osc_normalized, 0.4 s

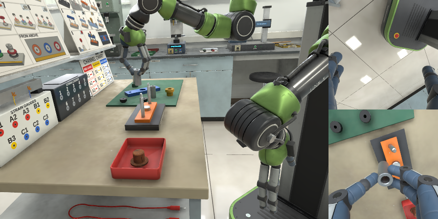R 539 -371 966, -1 2 -100, -61 79 2, 13, tips 0 -15 144, 12 16 146, -12 16 146. L 418 115 741, -30 7 -95, -94 -19 28, 126, tips 0 75 145, 12 -74 147, -12 -74 147. Base. Camera 884 341 1114, -50 -79 -36, -83 55 -5

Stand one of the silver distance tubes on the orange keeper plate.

[0.198, 0.472, 0.064, 0.000, 0.000, 0.000, 1.00, 0.000, 0.000, 0.000, 0.000, 0.000, 0.000, 0.000, 0.000, 0.000, 0.000, 0.000, 0.000, 0.000, 0.000, 0.000, -1.00, 0.000, 0.000, 0.000, 0.000, 0.000, 0.000, 0.000, 0.000, 0.000, 0.000, 0.000, 0.000]
